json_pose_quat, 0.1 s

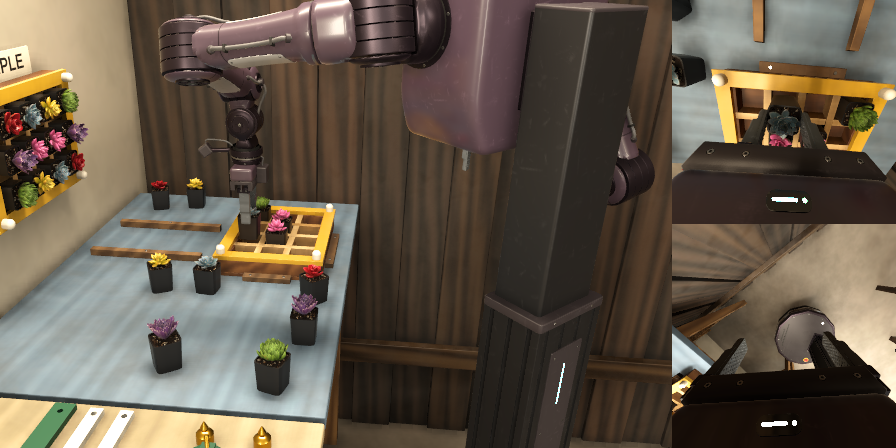R 276 -303 972, 0 0 -100, -93 -36 0, 110. L 503 214 897, 0 0 -100, 75 -66 0, 46. Base. Camera -611 787 1411, 74 -54 -40, -58 -81 2
{"right": {"position": [0.276, -0.303, 0.972], "rotation": [0.001, 0.825, -0.565, 0.002], "gripper": 0.110}, "left": {"position": [0.503, 0.214, 0.897], "rotation": [0.001, 0.910, 0.414, -0.002], "gripper": 0.046}, "base": [0.000, 0.000, 0.000]}

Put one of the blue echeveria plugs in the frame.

{"right": {"position": [0.276, -0.303, 0.973]}, "left": {"position": [0.503, 0.214, 0.875], "rotation": [0.000, 0.910, 0.414, -0.001], "gripper": 0.043}}
